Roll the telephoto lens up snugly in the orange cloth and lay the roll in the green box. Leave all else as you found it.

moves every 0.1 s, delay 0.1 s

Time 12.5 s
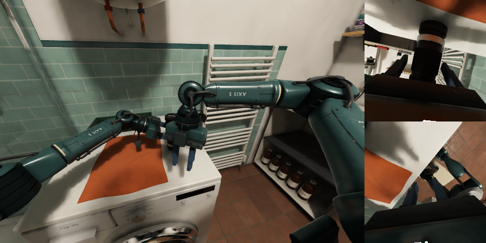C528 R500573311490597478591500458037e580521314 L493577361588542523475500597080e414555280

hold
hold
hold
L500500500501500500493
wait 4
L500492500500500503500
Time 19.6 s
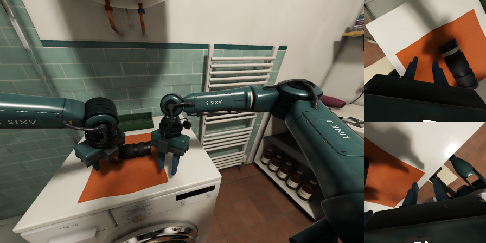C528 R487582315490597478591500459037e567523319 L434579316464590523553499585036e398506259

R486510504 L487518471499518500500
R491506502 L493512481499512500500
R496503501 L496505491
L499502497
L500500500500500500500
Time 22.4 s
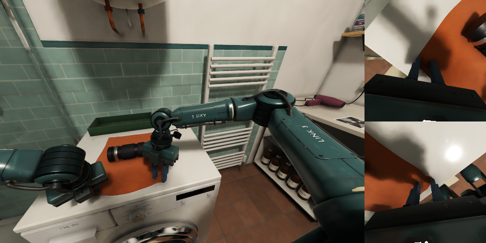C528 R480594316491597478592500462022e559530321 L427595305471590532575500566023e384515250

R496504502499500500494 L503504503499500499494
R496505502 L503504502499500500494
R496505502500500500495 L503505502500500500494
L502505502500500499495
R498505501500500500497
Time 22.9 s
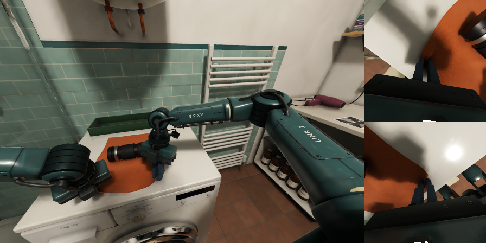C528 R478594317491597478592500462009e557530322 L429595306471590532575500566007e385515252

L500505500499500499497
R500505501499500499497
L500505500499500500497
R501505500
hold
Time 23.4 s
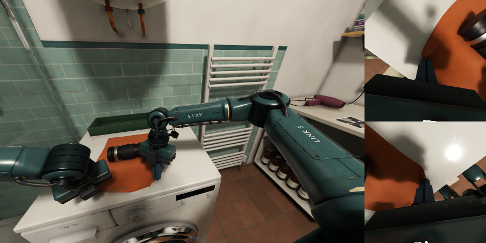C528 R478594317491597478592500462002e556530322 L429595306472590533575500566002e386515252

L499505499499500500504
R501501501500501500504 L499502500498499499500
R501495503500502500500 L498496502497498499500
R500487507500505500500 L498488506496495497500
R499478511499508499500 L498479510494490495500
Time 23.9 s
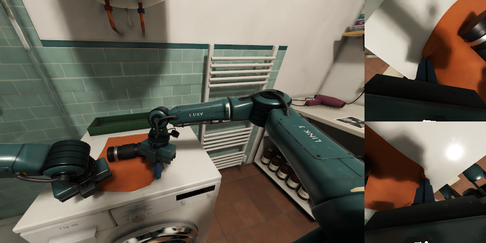C528 R478592318490597478592501460002e557530321 L429593306473592530574500568002e386515252

R498474514499512500500 L497476513492485492500
R497475516499515500500 L496477515491482489500
R497478518499517500500 L496479516491480487500
R497482518499518500500 L496482517491479485500
R497484518499518501500 L497485517492479485500
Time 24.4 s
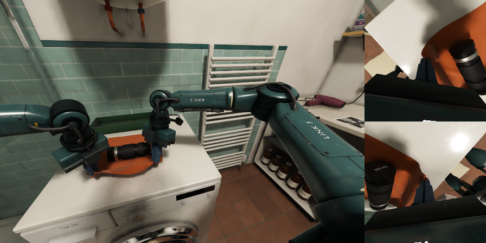C528 R476580326484596479579500439002e558525320 L427582314485598509550500586002e387514253

R496486518499518501500 L497486517493479484500
R496488518499518501500 L497488517495479484500
R496490518499518501500e500493498 L496490517496478483500
R496491518500518502500e500492498 L496492517497478484500
R496493518500518501500 L495493517499479484500
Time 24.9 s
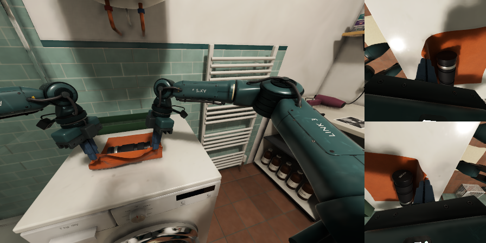C528 R475573335476596484554500416002e558522319 L426576323514599498513500599002e387518256

R496495518500518501500 L496495517500478487500e496505497
R495497519500520501500 L495497518500476492500
R495499519500521500500 L496499518500474496500
R496501520500522500500 L496501519501473499500
R495503520500523500500 L495503519501472500500
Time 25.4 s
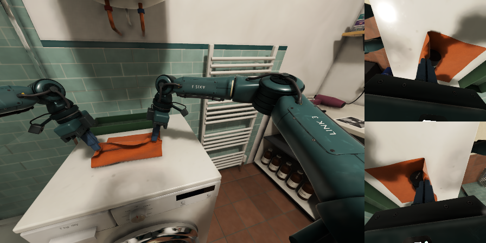C528 R472572345470595493521500402002e557520319 L423574333530595508470501595002e386520256

R495504520501523500500 L495503519500473501500
R495505519501523500500 L495505518500473501500
R496506518500523500500 L495506516500472501500e507493504
R497509516500523500500 L495508515500472501500e508492505
R497510515501523500500 L496509514500472501500
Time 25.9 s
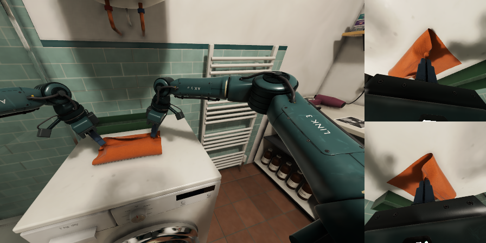C528 R469574355470595506479499402002e553519319 L421576342521595521427501569002e389518258

R498511513501523500500 L496510512500472500500
R499512511500523499500e490496498 L496511510500472501500
R500515509500520499500e490496498 L496513508500475501500
R501518507500517499500 L496516506500479501500
R502518505500512499514 L495516504500486501514
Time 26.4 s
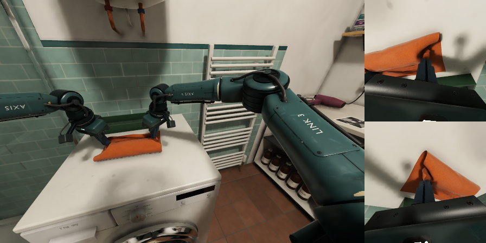C528 R467581361474595517444500417002e548518318 L420582348509595529404501528002e393516261

R503515504500506499500 L495514503500493501500
R502511502 L497510502
R501504501500500500500 L499505501
R501502501 L499502501
R501501501 L499500501
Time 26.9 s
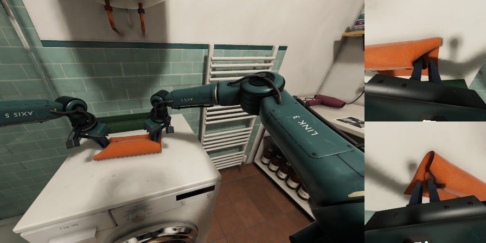C528 R469586363476595520437500422016e547519318 L418587349506595530402500519016e394517262

R501497504 L498497503
R500492508 L496492506
R498489516502502502521 L493490514502503499521
R496491528504505504500 L489492524505507498500
R494496539506507506500 L485499532507511497500
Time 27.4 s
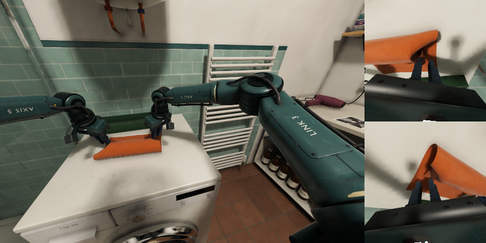C528 R469583368475594522435500424023e546519319 L415584354508595531402501522016e395518264

R492505545507509507500 L484506538509514497500
R493510542506508506500 L485511536509513497500
R495510534505506505500 L487511529507510498500
R497507523504504503500 L491508519505506499500
hold
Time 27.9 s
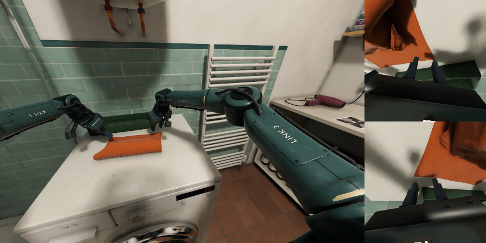C528 R466586388469589534426500433037e539528320 L408587370519589540409501542037e400532272

hold
hold
hold
R498506499500500501500 L503506504
R495517497500501501500 L510517511500501500500
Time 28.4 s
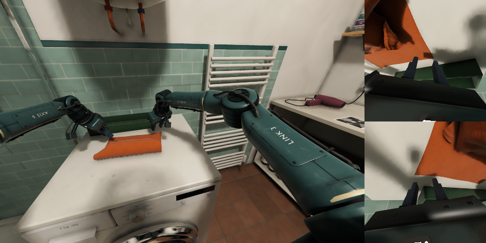C528 R466586389469588535425501433037e538529320 L407588372520589542409500542037e401534274

R494524496 L512523513500502500500
R496521497499501500500 L508520508501503500500
R498514498 L502513502
R499510499 L501510500
R499510499499500500500
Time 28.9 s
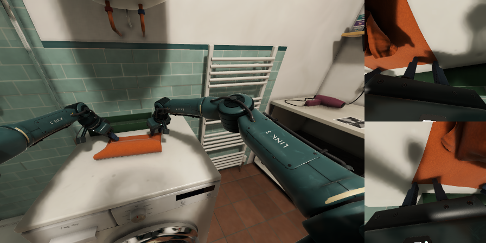C528 R464594389469588536424500435037e536533321 L411595376521588543411499545037e407540278

R499509499 L501509500
R499508499499500500494 L501508500498501500494
R497508498 L503508499
R496508497 L504508498499500500494
R496507496498500499494 L504508498499500500494
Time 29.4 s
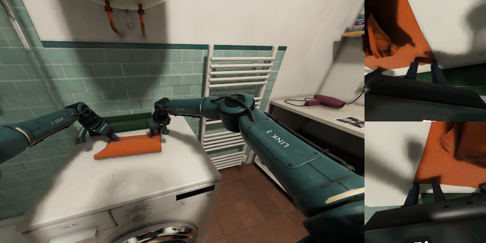C528 R463593388468587537424500435031e537533321 L412595376521588542411499546028e407540278

R496507496 L504507498499500499494
R496507497498500499494 L504507497498500500494
R496507496 L504507497498500500494
R496507496499499500494 L504507498499500500494
L503507498499500500494
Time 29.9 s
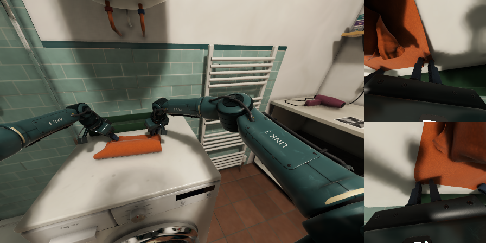C528 R461593387469588536424500435015e535532320 L413595375521588543411500545013e405539277

R499507499499500500495 L502507498499501500495
L501507499498501500497
R499507499498500499497 L500507500498500500497
hold
R499507499499499499497 L500507499499500500497
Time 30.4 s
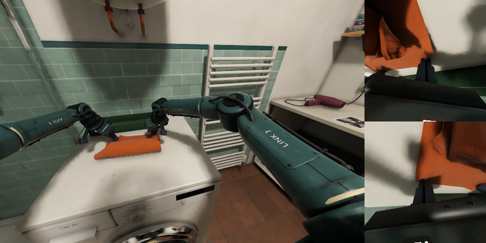C528 R461593386469588536424500435004e535532320 L414595375521588542411500545002e404538277

hold
hold
L500507500499500500504
R500504498 L500504499499501500500
R501498496498498500504 L501499497498502500500
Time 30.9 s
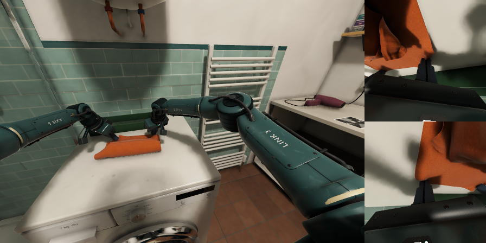C528 R461593386469588537424500435001e535532320 L414595374521588543411500545002e404538277

R503489493498493499500 L502491493498506500500
R505477489498488499500 L503480489498510500500
R506470484498482498500 L503474484498515501500
R507470480498477498500 L504474481498520502500
R507475478498474497500 L504478479498523502500
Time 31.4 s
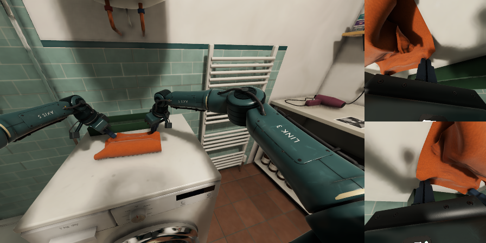C528 R463584380464589527440499420002e541528320 L415587369527590535420500561002e402535275

R507478477498473497500 L504481479497523502500
R506483477498472497500 L504486479497523502500
R506487477499472497500 L504489480498523502500
R506490478499473496500 L503492481498523503500
R505493478500473496500 L502494482498523504500
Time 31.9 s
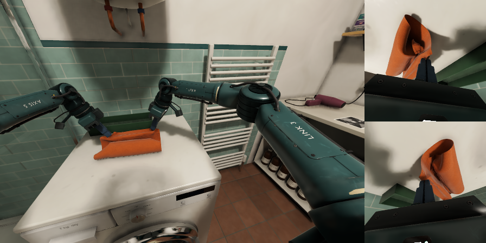C528 R466574368460592505485499401002e548526320 L418578358535592518452501588002e401531273

R504496479500473495500 L503497483498523504500
R504499480500473494500 L502499484499523505500
R504501481501473494500 L502500485499523506500
R504503482502473494500 L501501486499523507500
R504505484503473494500 L501502488500523507500
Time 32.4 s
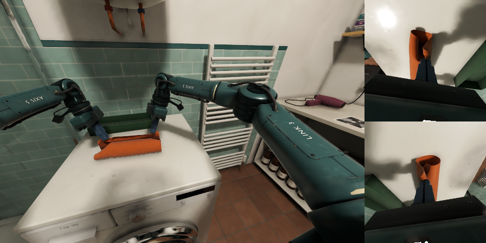C528 R468572357471595489534499406002e546526320 L419577349531595502493500600001e402529273

R503505485503473494500 L501503488500523506500
R503505484503473495500e493497498 L502503488500522506500
R503506484504474495500 L503503487501522506500
R503507484504474496500 L503503486502523506500e493492493
R503508484505473496500 L502504486503523505500e491492492
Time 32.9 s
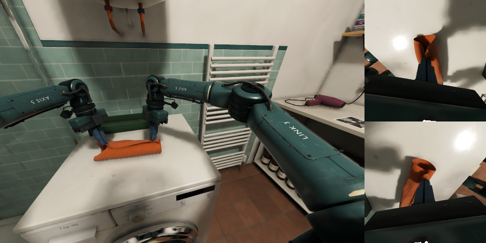C528 R470575349487598485574499433001e542525320 L420578343518598492534501594001e402527273

R503509484505473497500 L502505485503522505500
R503511484505475497500 L502506485503521505500
R502514486504480498500 L503507485502517504500
R502517487502486499500 L503510485501512502500
R503515490501493500514 L502510486501506501514
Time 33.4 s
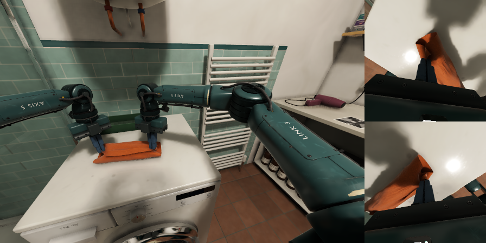C528 R471581341497599490596499470002e542525320 L422581335507599493565501576001e396524268

R503512492 L500508489
R503508495 L499506492
R501504497500500500500 L500503496
R502501499 L498501497
R502500499
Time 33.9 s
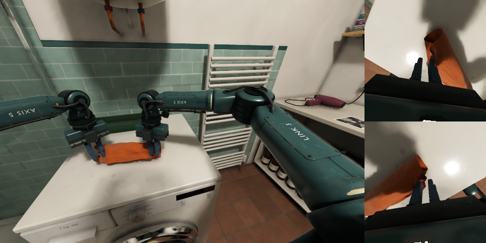C528 R473585337498599490597499474015e545527320 L422584330506600493568501573015e392525264

R503498499 L499497498
R503494499 L498492497
R505488499 L496485497500498500500
R509482499 L496480498499493501500
R516478501 L499480500498486502540
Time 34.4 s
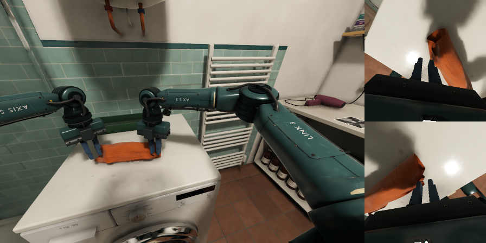C528 R475582337498600490597499474016e547526320 L420580329506600493566501575015e391524262

R523476505 L504483504497480503540
R527477506 L511488509497476504540
R530479505e526488495 L521494514497475504540e525491518
R530482501 L529498518497475504540
R529485496 L534500521497475504540
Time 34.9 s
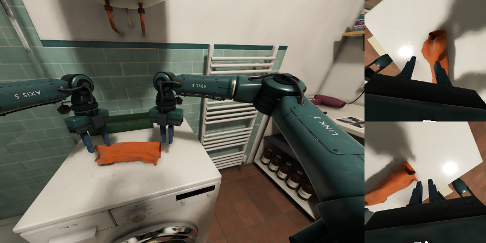C528 R488570339498600490597500474016e558520319 L426573333504599490532508594051e397519266

R528486494 L536502521497475504536
R529487494 L535502521497475504500
R525488495 L531502518497478503500
R518491496 L523502514498483502500
R510495497 L513501508499490502500
